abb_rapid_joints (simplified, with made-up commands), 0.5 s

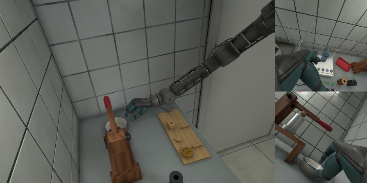R joints 6 42 -24 68 51 20 -3, 619 -454 57, 73 1 -68, 68 -1 73, 11, tips 15 28 124, 15 65 126, 6 43 74, -10 40 66. L joints 34 50 -13 114 69 -90 71, 526 249 382, -10 -67 -74, -88 -29 38, 96, tips 15 12 123, 21 -106 124, 4 -106 125, -13 -107 122. Torso joints 534. Base. Camera 713 205 648, -19 -81 -55, -95 29 -10
T_ROB_R: MoveAbsJ [6.4,42.0,-23.5,68.1,50.7,19.5,-3.3], v10, fine, tool0;
T_ROB_R: g_MoveTo 11.1;
T_ROB_R: Set_thumb [14.9,28.2,124.2];
T_ROB_R: Set_index [15.5,65.4,126.0];
T_ROB_R: Set_middle [6.0,43.2,74.5];
T_ROB_R: Set_ring [-9.9,40.3,65.8];
T_ROB_L: MoveAbsJ [33.5,50.1,-13.0,113.5,69.4,-90.4,71.0], v10, fine, tool0;
T_ROB_L: g_MoveTo 96.0;
T_ROB_L: Set_thumb [15.0,12.0,123.1];
T_ROB_L: Set_index [21.1,-105.7,124.2];
T_ROB_L: Set_middle [4.0,-106.2,125.3];
T_ROB_L: Set_ring [-12.6,-106.9,121.5];
Set_torso [534.2];
Set_base [0.0,0.0,0.0];

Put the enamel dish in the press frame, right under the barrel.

T_ROB_R: MoveAbsJ [12.5,40.0,-29.7,59.0,47.4,23.8,1.0], v80, fine, tool0;
T_ROB_R: g_MoveTo 6.2;
T_ROB_R: Set_thumb [14.9,33.2,124.2];
T_ROB_R: Set_index [15.5,58.4,125.0];
T_ROB_R: Set_middle [5.9,43.6,73.7];
T_ROB_R: Set_ring [-9.7,41.1,65.1];
